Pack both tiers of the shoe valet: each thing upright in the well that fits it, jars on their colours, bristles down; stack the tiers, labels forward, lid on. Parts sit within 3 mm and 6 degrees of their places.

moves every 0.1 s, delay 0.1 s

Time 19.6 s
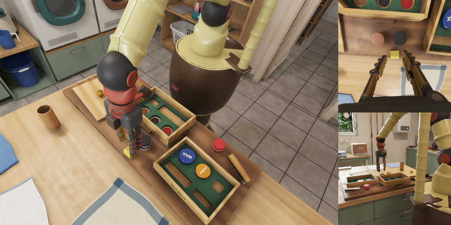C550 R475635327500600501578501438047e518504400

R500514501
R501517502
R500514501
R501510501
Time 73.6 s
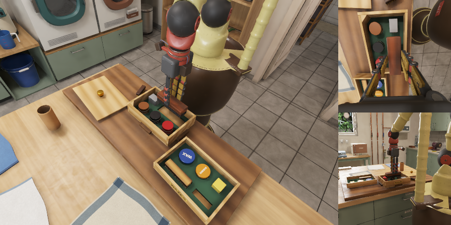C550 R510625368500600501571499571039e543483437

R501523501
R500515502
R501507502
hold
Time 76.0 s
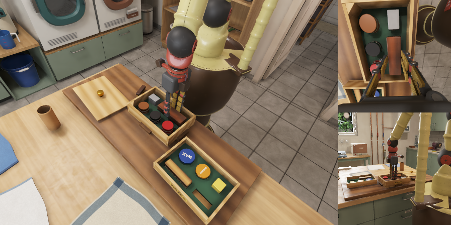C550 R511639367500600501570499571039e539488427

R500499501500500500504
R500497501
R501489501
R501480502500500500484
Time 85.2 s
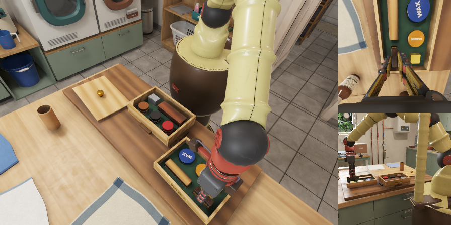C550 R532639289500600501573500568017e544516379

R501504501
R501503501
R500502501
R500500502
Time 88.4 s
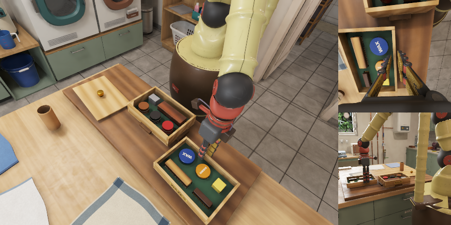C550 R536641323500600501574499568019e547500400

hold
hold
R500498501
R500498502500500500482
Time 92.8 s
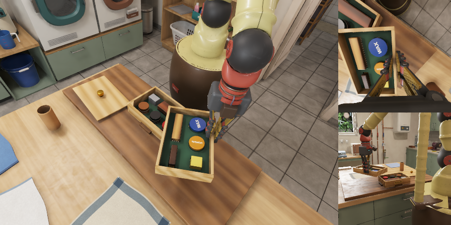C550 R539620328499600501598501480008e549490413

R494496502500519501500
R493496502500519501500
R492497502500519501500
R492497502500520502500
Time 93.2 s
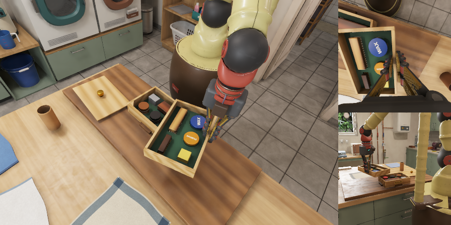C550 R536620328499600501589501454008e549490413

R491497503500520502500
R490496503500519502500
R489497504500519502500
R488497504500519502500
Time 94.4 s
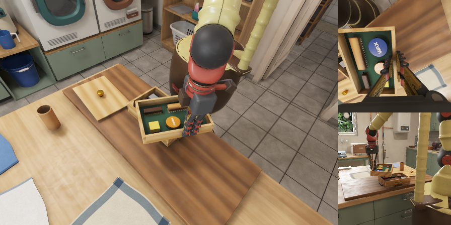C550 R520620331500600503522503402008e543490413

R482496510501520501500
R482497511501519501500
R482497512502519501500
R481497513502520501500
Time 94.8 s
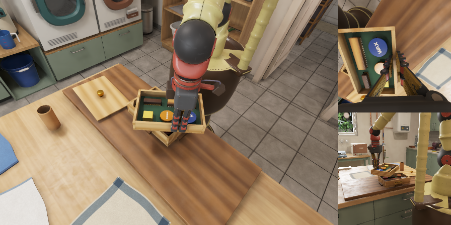C550 R512620334500600503493503400008e540490415

R481497513501520501500
R481497514501519501500
R482496516501519500500
R481496517502519500500
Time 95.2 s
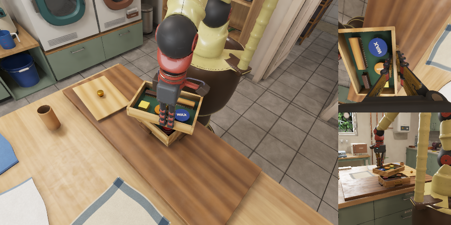C550 R504620339501600503465503406008e537490417

R482498517502519500500
R483500516502518501500
R485502516501516501500
R488504515501513500500
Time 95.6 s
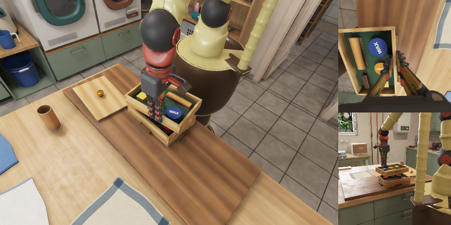C550 R496620345502600503441504419008e534489419

R491507513501511500500
R494508508502507500500
R497508505502504500500
R499504502
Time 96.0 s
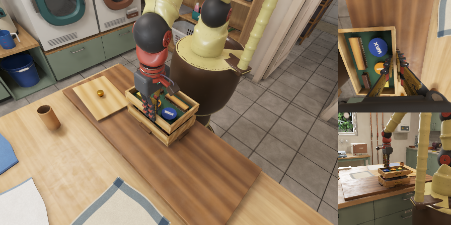C550 R492625349502600503431504428008e532490420

R500499502501500499500
hold
hold
R501497501501501499500
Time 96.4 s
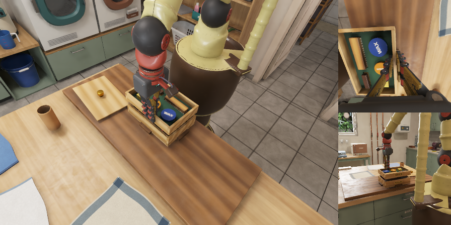C550 R492626349502600504430504429008e531491419

R501499501502501498500
R500502502
R500503502503500498500
R501503502503500498500
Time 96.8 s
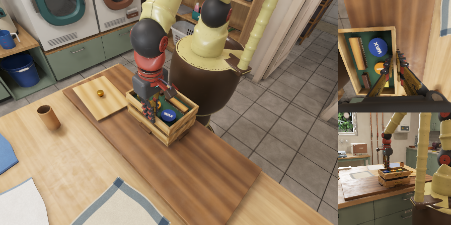C550 R492627349504600505429506429008e530491418

R501502502503500498500
R500502502
R500501501
R500499500
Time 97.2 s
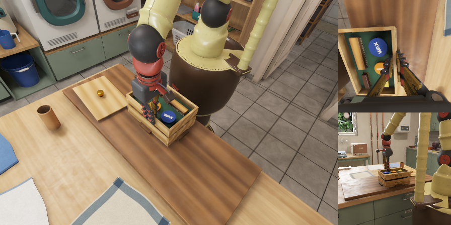C550 R492629349505600507430509430008e529493416

R501498499
hold
R500497501500500500500
R500498503498500501500
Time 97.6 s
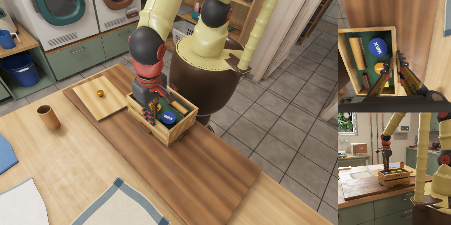C550 R492630349505600507430509430008e529493415

R500499503497501501500
R501499504499501500500
R501499503
R501500502
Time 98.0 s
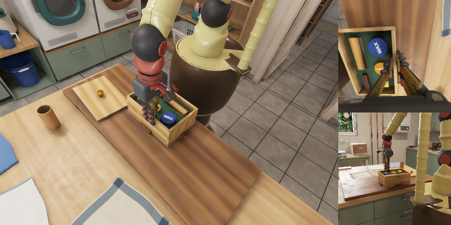C550 R492630349504600503429505429008e529492417

hold
R501498502
hold
hold
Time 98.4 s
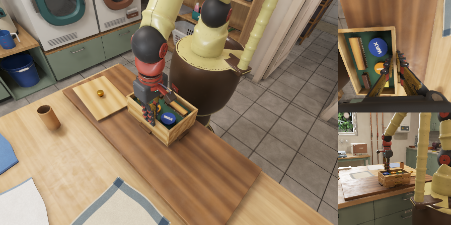C550 R492631349503600504429505429008e529493417

R501500502499500499510
R501500502499500499505
hold
hold
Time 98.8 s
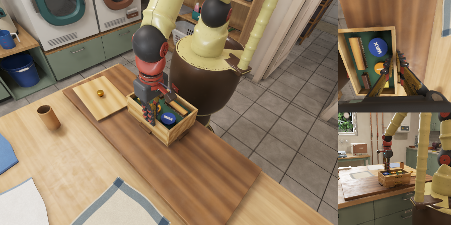C550 R492631350503600503429504429010e529493417

hold
hold
R500492502
R500480502
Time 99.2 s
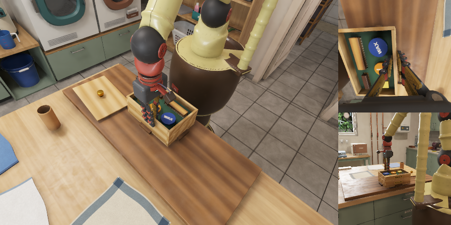C550 R492631350504600503429505429013e529493417

R499470502499501500528
R497467505499502499500
R490470511497506497500
R478478520493513494500
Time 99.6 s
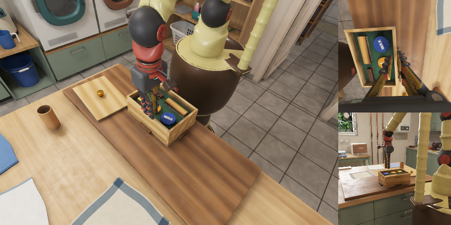C550 R491620350505600502428505431013e531489422

R468485529488520492500
R462492535485524492500
R460495537484525493500
R460498536484525495500
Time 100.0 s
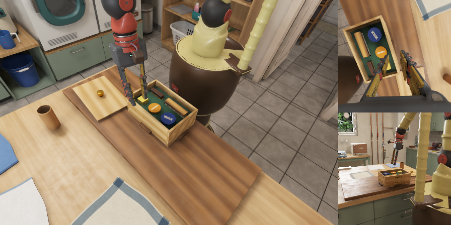C550 R478615362514597481412504454039e528486434

R460498535484525497500
R460499536484525498500
R459498536483525499500
R459498537483526501500
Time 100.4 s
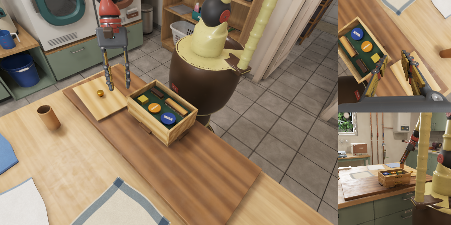C550 R460615375508589454401503487041e525486445

R459500536483525503500
R461502535484524504500
R466508530487521504500
R475516522491516504500
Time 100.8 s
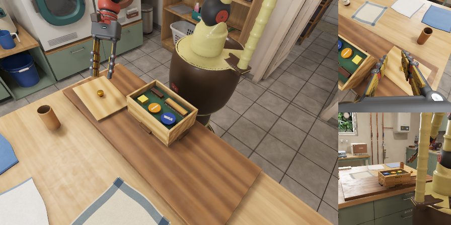C550 R443616389487575435402502522041e524489453

R485523513494510503500
R495529505
R500527501
R502521499
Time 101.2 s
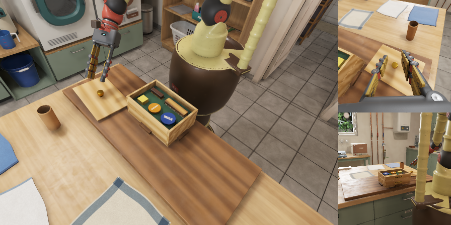C550 R437626394477569432406501533041e518496455

R502512499
hold
hold
hold
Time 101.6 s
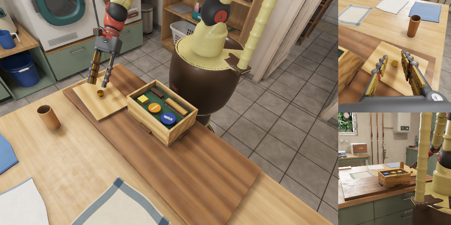C550 R437631394477569432406501533041e515499454

hold
hold
hold
R501499500
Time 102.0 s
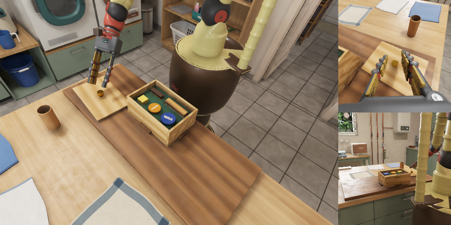C550 R437631394477569432406501533041e515499454

R501499499
hold
hold
R501499501
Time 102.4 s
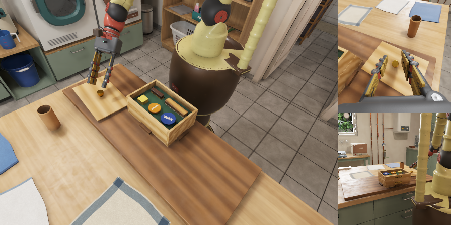C550 R437631393477569432406501533041e515499454

R501500501
R501506501
R501514502
R501519502
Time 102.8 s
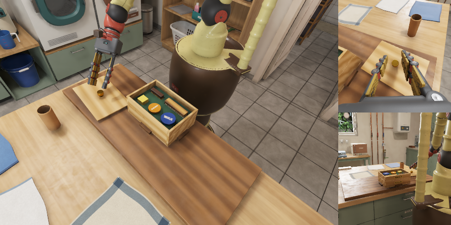C550 R437633393477570432406501533041e515500454

R500517501
R501513501
R501508501
R502504501
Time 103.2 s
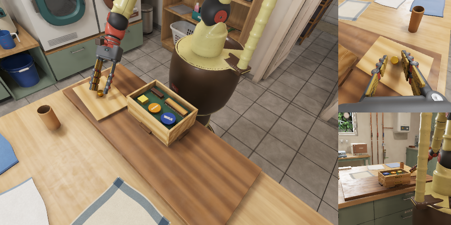C550 R437640394477569432406501533041e510505453

hold
R501499500
R501499500500500500474
hold
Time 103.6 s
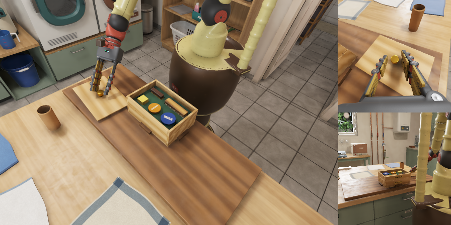C550 R437641394477569432406501533041e510506453

hold
hold
hold
hold
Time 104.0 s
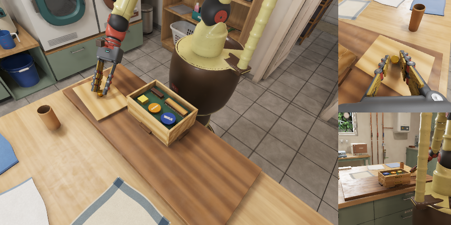C550 R437641394477569432406501533026e510506453

hold
hold
hold
hold
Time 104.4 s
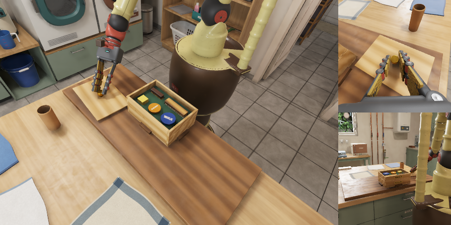C550 R437641394477569432406501533025e510506453

R501487501
R501475501
R500462501
R501455500
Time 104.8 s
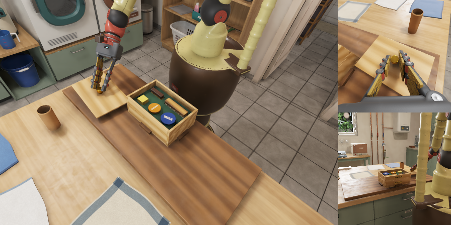C550 R437636394477570432406501533025e512503454

R500453500
R501456500
R506463498
R514468494
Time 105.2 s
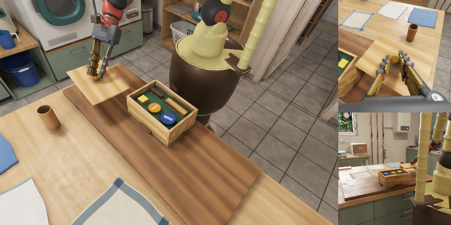C550 R438618394477570432406501533025e522493456

R527477489
R538484485499498501500
R545492482
R546496481500498500500
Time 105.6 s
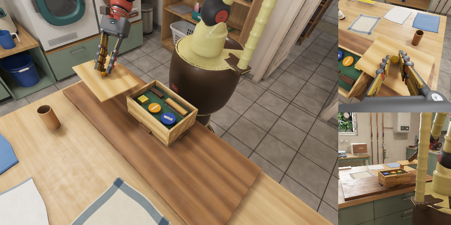C550 R450610389477569432405500532025e535488457

R546498481500498499500
R545498482499497499500
R546498483499497499500
R546498483
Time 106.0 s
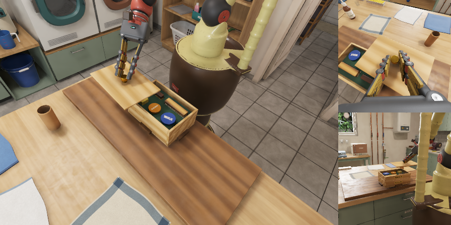C550 R469610381478569431405500530025e548486459

R546498482500498500500e525503513
R545498482500497500500
R542499484499497499500
R537501486
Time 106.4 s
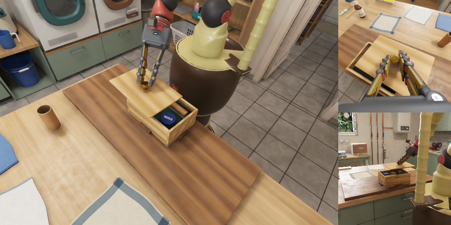C550 R488610374480570431404499528025e559487465

R530506489499498499500
R523507492
R514508496
R508508498500499500500
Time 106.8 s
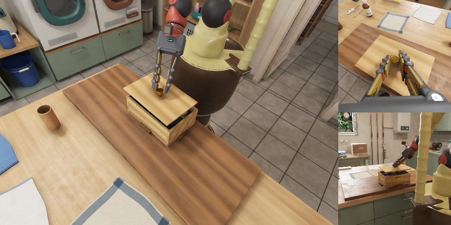C550 R500613369482570431403501526025e562490470

hold
hold
R500497502
hold
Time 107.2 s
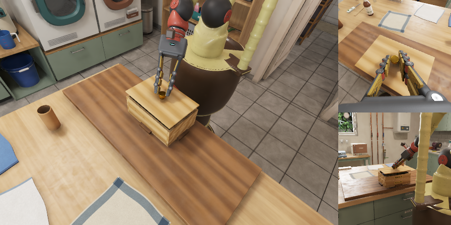C550 R501616369482570431403500525025e562492470

hold
hold
hold
R500497502
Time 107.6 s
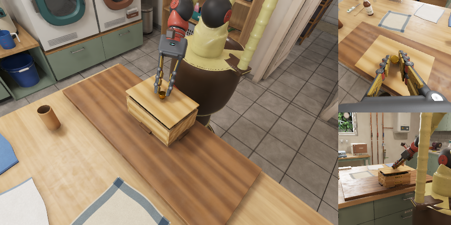C550 R501616369482570431403500525025e562492470

hold
hold
hold
R501500502499500500500
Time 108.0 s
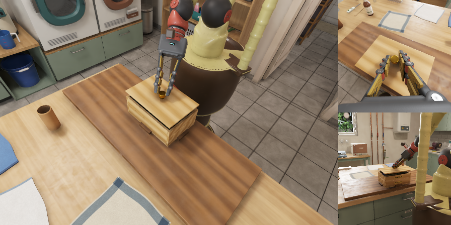C550 R501615369482570431403500525025e562491470

R501502502498500500500
R501503502497500501500
R500503502497500501500
R500503502
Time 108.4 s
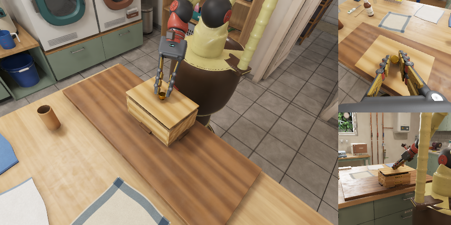C550 R501617369482568429403501525025e563494471

R500503502499500500500
R501501503
R501499504
R501498504500500500500
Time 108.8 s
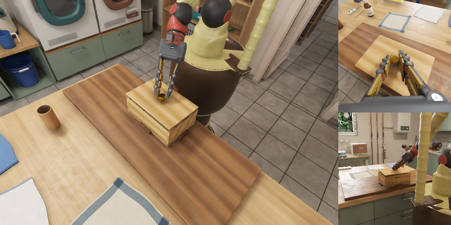C550 R501619369482567428403501525025e563496471

R500499502
R500501501502500499500
R500502500503500499500
R500502499
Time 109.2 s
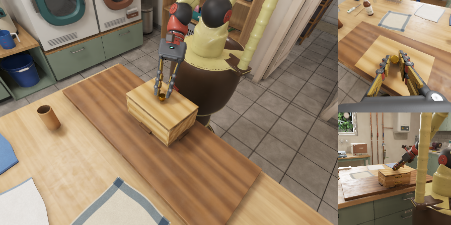C550 R501619370482568429403501525025e562495470

R500501500501500500500
R500500501
R500500502
hold
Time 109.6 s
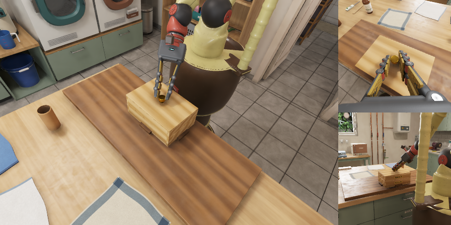C550 R501621369483570430403501525025e561495469

hold
R501500501500500500510
R501500501500500500508
hold
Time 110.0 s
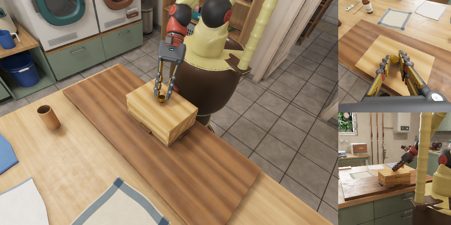C550 R501621369483570430403501525025e560495468

hold
hold
hold
R500497502
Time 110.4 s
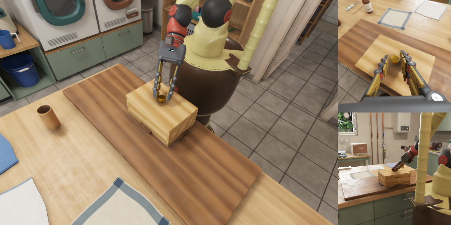C550 R501621369483570430403501525033e560495468

R500488502
R500477502500500500540
R501464502500500500540
R502456503500500500540
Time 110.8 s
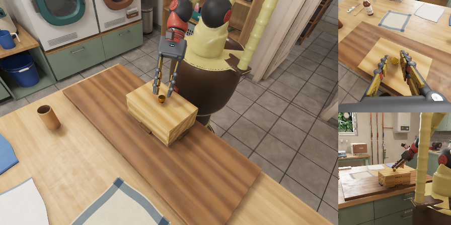C550 R501615369483570430403501525033e562492470

R503450505500500500540
R505450509500500500540
R510458516500499500540e528486526
R514468523500499500540e536500530
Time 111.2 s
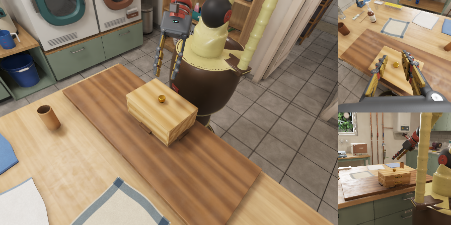C550 R502596372482569430403501526047e569481477

R516479527500500500540e537509528
R515488525500500500540e533512523
R512495519500500499540e524511516
R508499514501500499540e517508510
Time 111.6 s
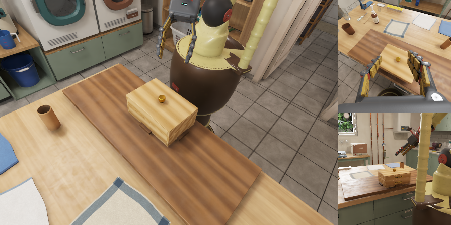C550 R508588382482569430403500525082e583484489

R504499508501500500540
R501499503500499500537
hold
hold
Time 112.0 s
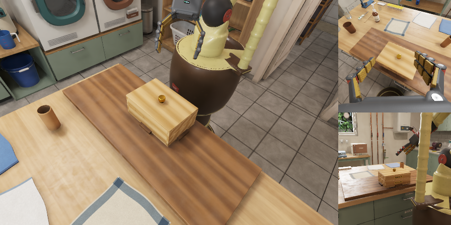C550 R510588384483569430403501525117e588486493

hold
hold
hold
hold
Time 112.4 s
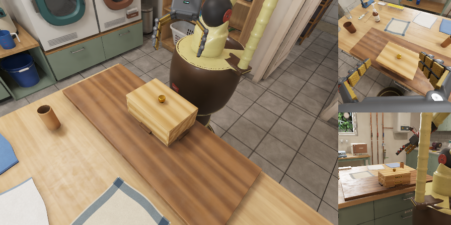C550 R510588384483569430403501525132e588486492

hold
hold
hold
hold
